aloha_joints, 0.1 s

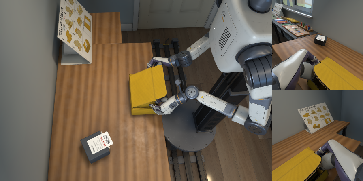R joints -28 12 -31 111 -60 -47 134, 375 -110 109, 62 42 -66, 56 -83 1, 3, tips 16 35 125, 21 57 127, 4 50 124, -12 51 121, -28 48 110. L joints -25 14 -36 111 -59 -52 136, 374 101 111, 62 -41 -66, -56 -83 0, 3, tips 15 -35 125, 22 -58 128, 4 -49 124, -12 -52 121, -28 -49 109. Torso joints 880. Camera 568 620 1256, -8 -47 -88, -100 8 5
[-0.443, 0.245, -0.621, 1.931, -1.036, -0.909, 2.365, 0.03, 0.015, -0.035, 0.125, 0.022, -0.058, 0.128, 0.004, -0.049, 0.124, -0.012, -0.052, 0.121, -0.028, -0.049, 0.109, -0.484, 0.216, -0.550, 1.931, -1.046, -0.825, 2.331, 0.03, 0.016, 0.035, 0.125, 0.021, 0.057, 0.127, 0.004, 0.050, 0.124, -0.012, 0.051, 0.121, -0.028, 0.048, 0.110, 0.880]

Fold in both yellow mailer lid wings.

[-0.437, 0.247, -0.626, 1.929, -1.020, -0.903, 2.352, 0.08, 0.015, -0.032, 0.125, 0.022, -0.062, 0.128, 0.004, -0.053, 0.124, -0.012, -0.055, 0.121, -0.028, -0.052, 0.109, -0.476, 0.219, -0.556, 1.926, -1.028, -0.817, 2.318, 0.07, 0.016, 0.033, 0.125, 0.021, 0.061, 0.128, 0.004, 0.054, 0.125, -0.012, 0.054, 0.121, -0.028, 0.051, 0.110, 0.880]
